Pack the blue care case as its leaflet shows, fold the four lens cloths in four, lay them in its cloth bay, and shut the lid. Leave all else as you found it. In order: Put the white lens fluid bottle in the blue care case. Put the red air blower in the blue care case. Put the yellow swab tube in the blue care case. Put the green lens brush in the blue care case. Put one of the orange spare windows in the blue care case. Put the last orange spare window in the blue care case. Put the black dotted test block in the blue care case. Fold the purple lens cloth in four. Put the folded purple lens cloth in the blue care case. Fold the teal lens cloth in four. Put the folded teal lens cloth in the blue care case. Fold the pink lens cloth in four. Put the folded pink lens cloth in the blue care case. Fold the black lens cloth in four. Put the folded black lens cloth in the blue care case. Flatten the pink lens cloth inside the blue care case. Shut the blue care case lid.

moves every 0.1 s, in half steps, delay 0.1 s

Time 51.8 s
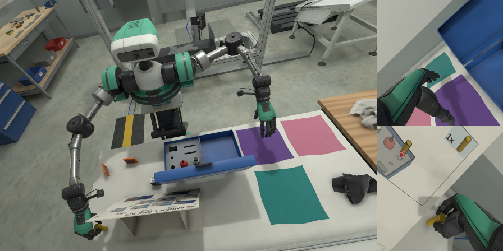C552 R368709279500600500516500401016t515531624i521561625m504562625r488556622l472558610e338655383 L565684382501600500487500599096t515512623i521394624m504394625r487393622l472396602e547630488

R500440516
R499442533
R497456558
R497470579t500507498i499496499m501496499
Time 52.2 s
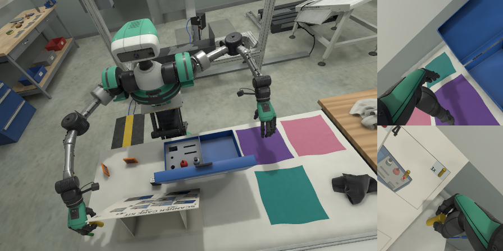C552 R368697285500600500516500401015t515531624i521561625m504562625r488556622l472558610e330650387 L565684382500600500487500599096t515512623i521394624m504394625r487393622l472396602e547630488

R495480592500502500500t500508498i499495499
R496484593t500509498
R497484595502502499500t500510498i500494499
R497486595t500510497
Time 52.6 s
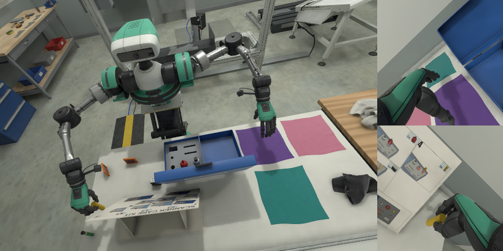C552 R367694304500600499514499401015t515531624i521561625m504562625r488556622l472558610e316649399 L565684382500600500487500599096t515512623i521394624m504394625r487393622l472396602e547630488

R500486592
R505486588503502500500
R514486583
R521488577
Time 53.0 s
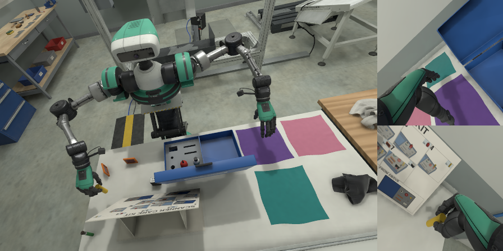C552 R368691322499600499513499401015t515532624i521560626m504562625r488556622l472558610e307648410 L565684382500600500487500599096t515512623i521394624m504394625r487393622l472396602e547630488

R529490567
R537490561502502499500
R544492554502500499500
R550492549
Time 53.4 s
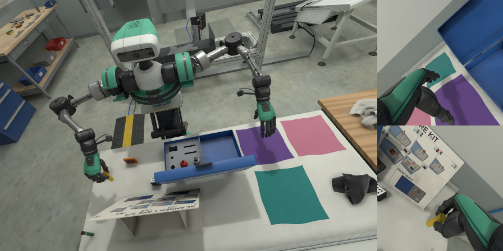C552 R375689335500600499512499401015t515532624i521560626m504562625r488556622l472558610e305647414 L565684382501600500487500599096t515512623i521394624m504394625r487393622l472396602e547630488

R559494544e510494481
R568496536t501508498i499495498e519492467
R576498530502498499500t501507498i499496498
R583496523t501505499
